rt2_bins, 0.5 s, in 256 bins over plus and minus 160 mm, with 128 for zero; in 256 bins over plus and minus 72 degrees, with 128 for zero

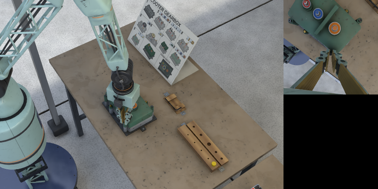R 464 -311 108, -1 0 -100, 53 -85 -1, 8. Camera 6 -1146 1547, 33 50 -80, 84 -55 0

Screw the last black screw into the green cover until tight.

0 128 128 128 128 128 124 227
